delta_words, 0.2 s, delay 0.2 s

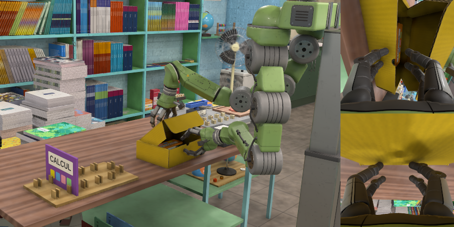R -13 552 1930, -18 98 12, -60 -1 -80, 55, tips 19 -38 146, 18 33 145, -18 37 147, -18 -37 146. L 97 590 1796, -74 37 56, -30 -93 22, 35, tips 18 24 147, 18 -27 147, -18 -43 150, -18 26 147. Base. Camera 675, 1 25 97, 100 -4 0

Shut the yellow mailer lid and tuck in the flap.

R right 7 down 33 near 4 tipright 2 open 3t501502500i500506504m500500500r500500500 L right 12 up 14 near 8 tipnear 2 tipright 3 close 14t500501500i500505499m500520496r500507501 B500500500
